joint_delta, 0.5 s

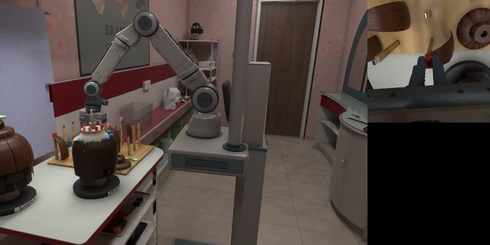R joints -4 35 6 109 -9 31 110, 557 75 953, 9 -1 -100, -99 5 -9, 12. Torso joints 596. Base. Camera -76 1142 1355, 19 -94 -27, -98 -20 2

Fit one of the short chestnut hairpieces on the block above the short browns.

R503378520515522607496495 B500500500
